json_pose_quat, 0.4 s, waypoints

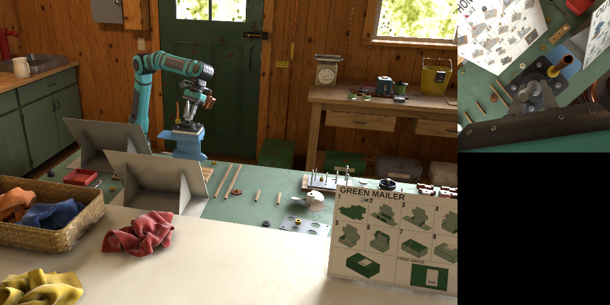R 572 528 317, 38 -22 -90, -50 -87 0, 28. Base. Camera 2327 1118 967, -89 -20 -41, -22 97 2
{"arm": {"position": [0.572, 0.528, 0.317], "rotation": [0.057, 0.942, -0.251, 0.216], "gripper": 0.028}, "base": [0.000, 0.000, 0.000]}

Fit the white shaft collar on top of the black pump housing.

{"arm": {"position": [0.572, 0.529, 0.317], "rotation": [0.054, 0.941, -0.252, 0.218], "gripper": 0.039}}
